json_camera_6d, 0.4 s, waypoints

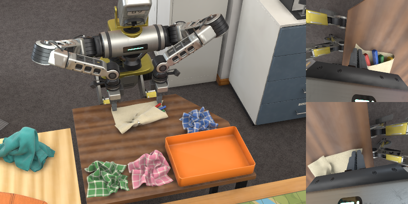R -176 25 1977, -2 74 67, -23 -65 72, 4. L 28 -10 2022, -2 74 67, 23 65 -72, 3. Base. Camera 2164, 2 -74 -67
{"right": {"position": [-0.176, 0.025, 1.977], "rotation": [-0.974, 0.141, -0.179, -0.227, -0.652, 0.723], "gripper": 0.004}, "left": {"position": [0.028, -0.010, 2.022], "rotation": [0.974, -0.137, 0.182, 0.227, 0.655, -0.721], "gripper": 0.003}, "base": [0.000, 0.000, 0.000]}

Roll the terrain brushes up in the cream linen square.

{"right": {"position": [-0.177, 0.020, 1.973], "rotation": [-0.963, 0.165, -0.214, -0.270, -0.651, 0.709], "gripper": 0.007}, "left": {"position": [0.028, -0.015, 2.017], "rotation": [0.979, -0.120, 0.162, 0.201, 0.668, -0.717], "gripper": 0.006}, "base": [0.000, 0.000, 0.000]}
